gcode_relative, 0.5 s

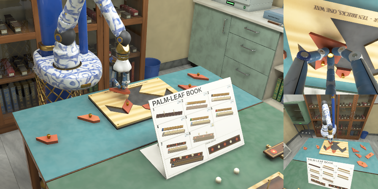R 397 164 87, 4 -4 -100, 34 94 -2, 8, tips 0 -12 146, 10 6 146, -11 6 146. Base. Camera 1629 -527 849, -72 48 -50, 53 85 4

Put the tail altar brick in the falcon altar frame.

G91 G1 X-38.8 Y38.0 Z-21.8 A-0.6 B0.1 C8.3 S5.9
